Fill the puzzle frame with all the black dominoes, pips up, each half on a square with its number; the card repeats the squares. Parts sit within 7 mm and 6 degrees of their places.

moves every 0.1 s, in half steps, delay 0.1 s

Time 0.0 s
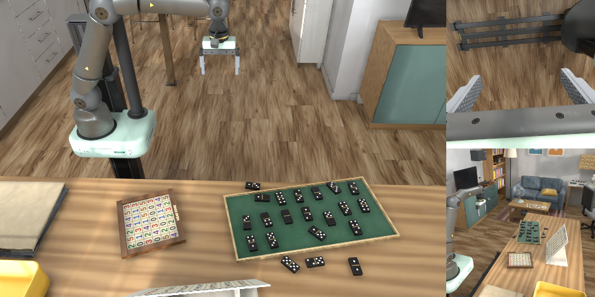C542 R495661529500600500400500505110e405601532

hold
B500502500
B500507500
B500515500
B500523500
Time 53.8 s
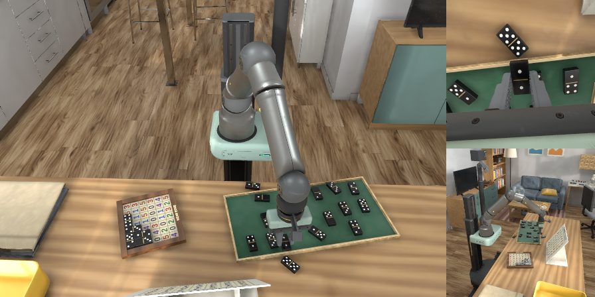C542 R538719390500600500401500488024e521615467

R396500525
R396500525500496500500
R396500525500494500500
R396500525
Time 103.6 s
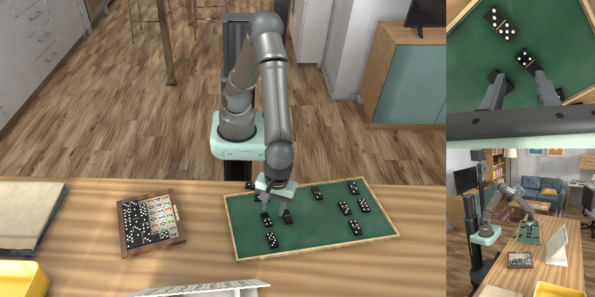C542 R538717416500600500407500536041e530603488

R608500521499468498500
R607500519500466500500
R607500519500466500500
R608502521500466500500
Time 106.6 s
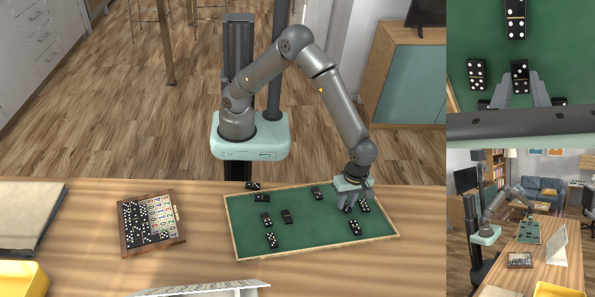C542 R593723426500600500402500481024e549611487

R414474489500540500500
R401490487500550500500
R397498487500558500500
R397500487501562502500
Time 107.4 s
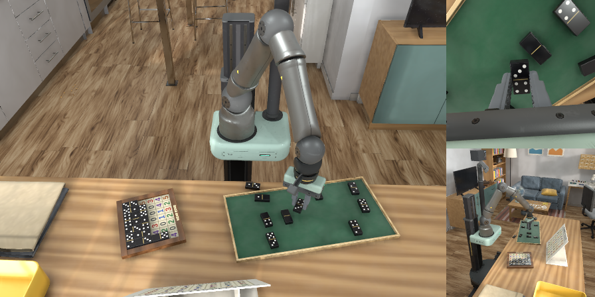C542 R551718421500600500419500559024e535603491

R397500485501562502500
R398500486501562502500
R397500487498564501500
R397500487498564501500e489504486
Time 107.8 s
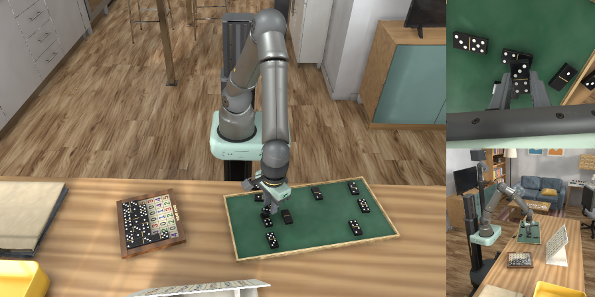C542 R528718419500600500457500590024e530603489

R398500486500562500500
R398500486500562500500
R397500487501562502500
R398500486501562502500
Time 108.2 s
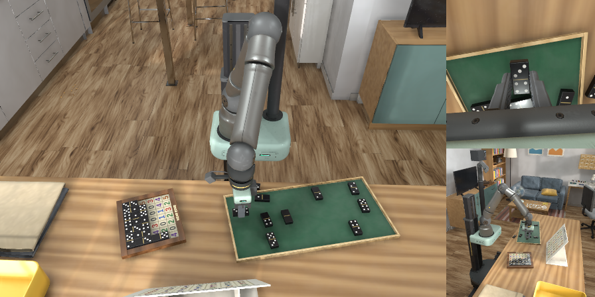C542 R507718416501600500499500600024e527604485

R396500486500564500500
R396500486498564501500
R397500487498562501500
R398500489500562500500
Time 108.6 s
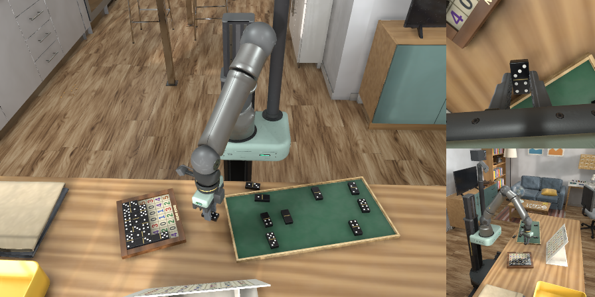C542 R482718413500600500552500586024e522610475

R397500487500564500500
R397502485500562500500
R401504487500556500500
R407508488501548502500
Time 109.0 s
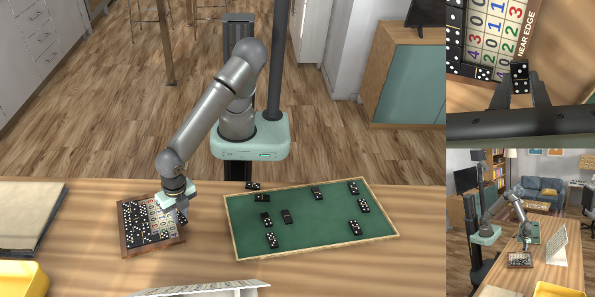C542 R459719410501600500586499552024e514617464

R428514492499534503500
R450518495498522501500
R475510497
R493504497500502500500
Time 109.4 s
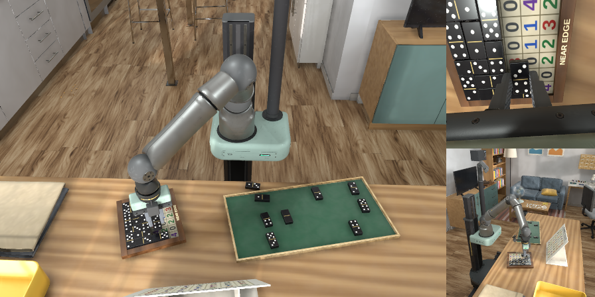C542 R445721409500600500595500531024e509623459

hold
R501500502
R501500502
R500510500
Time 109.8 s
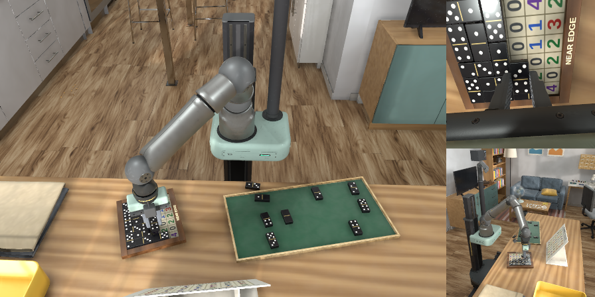C542 R444722409500600500595500530024e508623458

R502518499
R501518497
R499512494
hold
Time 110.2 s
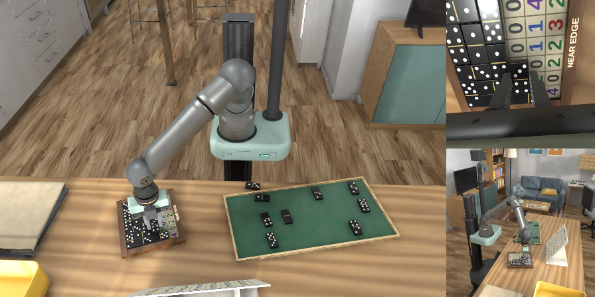C542 R444725409500600500595500530024e508624457

hold
hold
R499500498500500500517
hold
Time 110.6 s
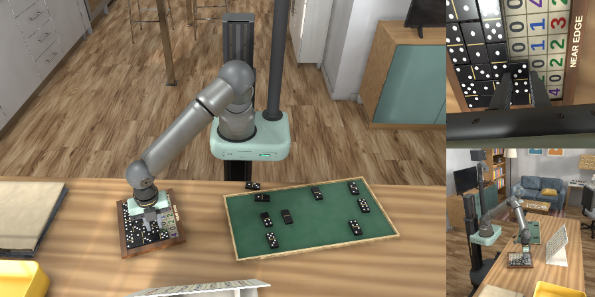C542 R444725408500600500595500530024e508625457

hold
hold
R501492502
R504474502
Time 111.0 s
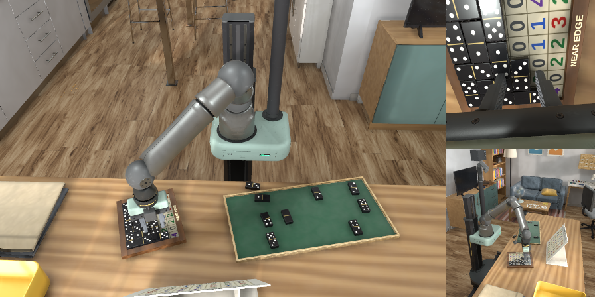C542 R444725408500600500595500530041e508625457

R519462505500494500500e521478520
R552464513500480500500e537466534
R581474522500464500500e545454548
R595486527500450500500
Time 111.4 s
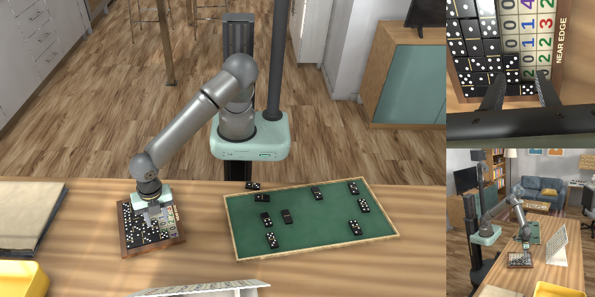C542 R449719409500600500593500537041e512620461

R604496529500438500500
R605498530500430500500
R604500529502426499500
R605500528502424499500
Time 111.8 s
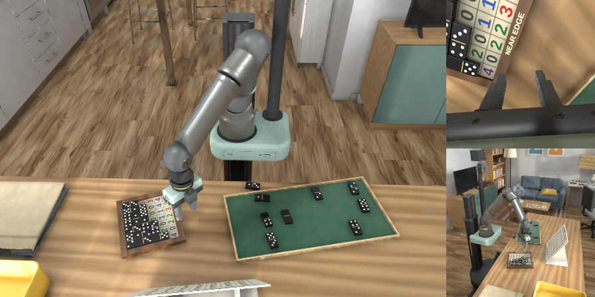C542 R472717415500600499567501574041e520609475

R605500528500426500500
R606500529500426500500
R605500528502426499500
R605500528502426499500
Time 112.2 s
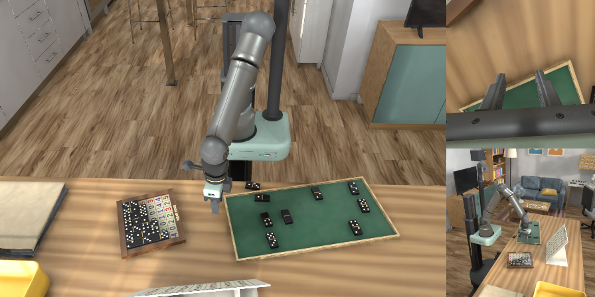C542 R498717422500600500507500600041e524601490

R604500529500426500500
R605500530500426500500
R605500530500428500500
R606500529502426499500
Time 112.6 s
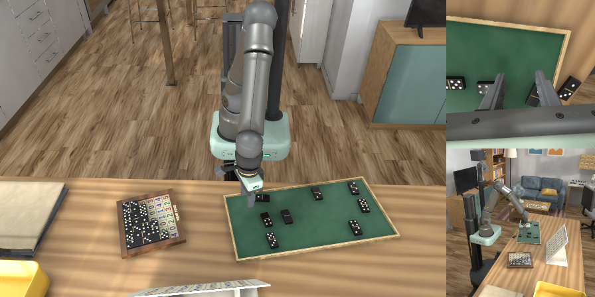C542 R522717429500600500452500588041e526598498

R605500528502426499500
R604500526500426500500
R606498529500426500500
R606500529502426499500
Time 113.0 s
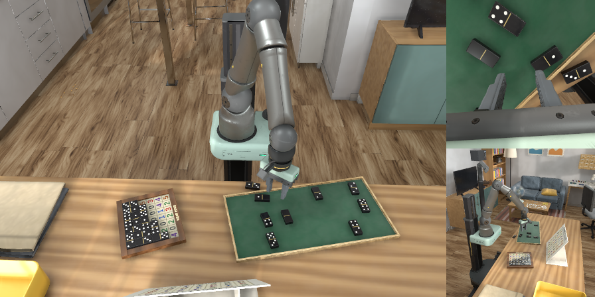C542 R546717435499600500412499547041e530598501

R604502529501430497500
R600504526499438498500
R587508525500450500500
R565516519502464499500e534512494
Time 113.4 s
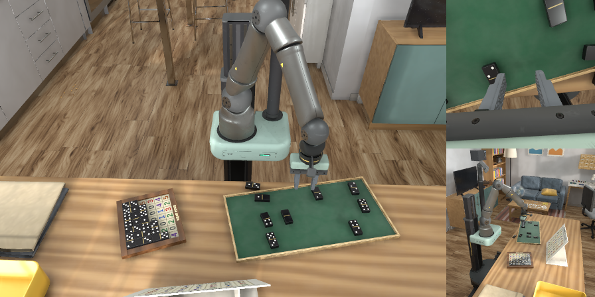C542 R568717441500600500400500497041e536600500

R541514510502478499500e526510496
R519508505500492500500e510504497
hold
hold
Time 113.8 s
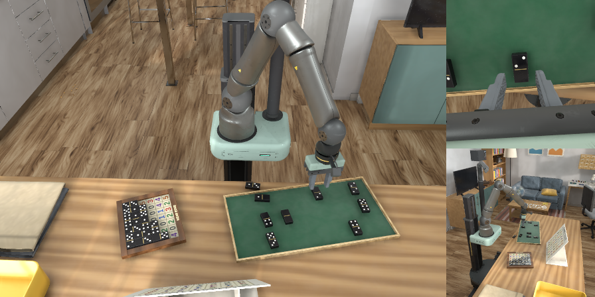C542 R576720443500600500401500484041e539601499

hold
R499520498
R499538498
R500540500
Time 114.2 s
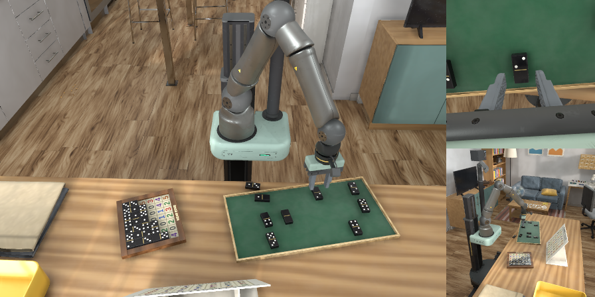C542 R576721443500600500401500484041e540601498

R500530500
R498516501
hold
R500500500
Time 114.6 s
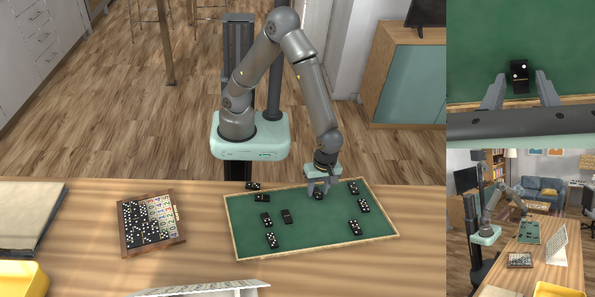C542 R576728443500600500401500484041e542604495

hold
R500500500500500500475
hold
hold
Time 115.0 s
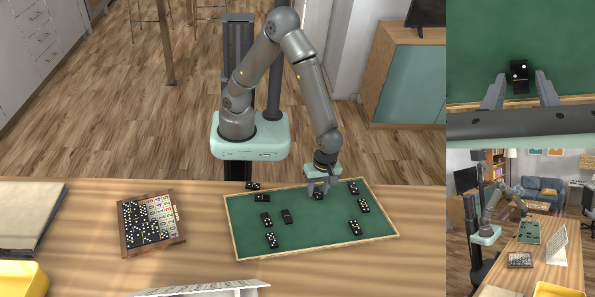C542 R576728443500600500401500484028e542604495

hold
R500496500
R499480498
R492464498
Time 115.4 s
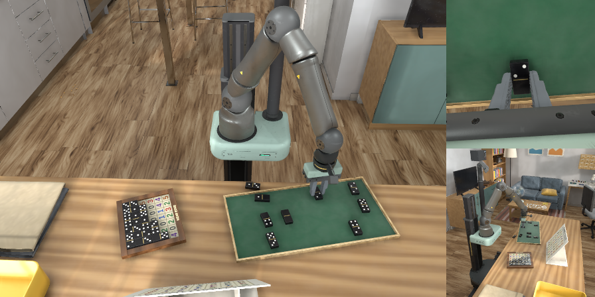C542 R576726443500600500401500484024e541603496

R467458492
R440462485
R418476480500498500500
R406490475500496500500
